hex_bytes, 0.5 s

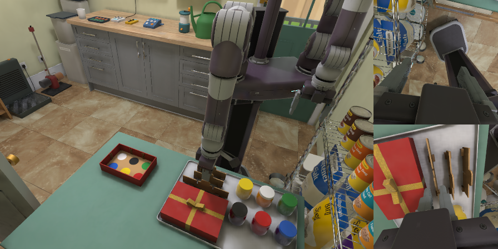R 101 637 482, 0 100 1, 40 -1 92, 17. L 474 461 642, 0 100 1, -92 0 39, 94. Base. Camera 738, 3 64 77, 100 -4 0

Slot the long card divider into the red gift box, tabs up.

80A7F7880800800800D23803803800800800800000800800800
